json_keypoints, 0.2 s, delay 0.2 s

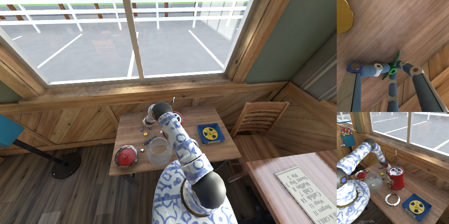R 660 268 13, 50 22 -83, 77 33 55, 14, tips 0 -16 134, 11 6 149, -13 7 150. Base. Head -7 49. Camera 17 141 882, 66 -8 -75, -12 -99 0
{"arm": {"points": [599.4, 240.7, 113.4, 647.0, 262.1, 4.0, 672.7, 273.1, 22.5], "thumb": [0.0, -16.3, 133.5], "index": [11.4, 5.8, 148.8], "middle": [-13.2, 7.4, 149.7]}, "base": [0.0, 0.0, 0.000], "head": [-0.121, 0.849]}

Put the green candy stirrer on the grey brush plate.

{"arm": {"points": [599.2, 240.1, 117.7, 650.9, 263.5, 11.6, 666.6, 270.2, 22.6], "thumb": [0.0, -14.7, 132.9], "index": [-2.5, -3.4, 141.2], "middle": [1.1, -3.7, 141.6]}, "base": [-0.1, -0.1, 0.000]}
